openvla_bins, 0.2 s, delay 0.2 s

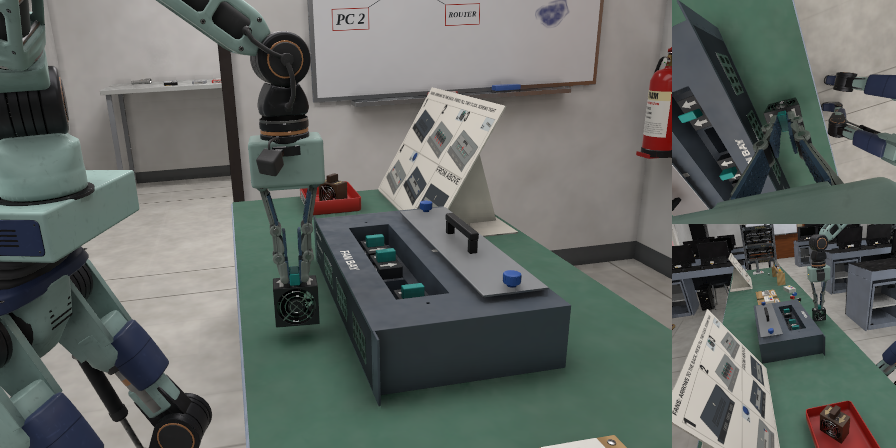R -59 59 820, 4 95 31, -99 7 -9, 13. Camera 332, -4 -95 -32

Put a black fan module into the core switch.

130 94 118 129 147 136 1
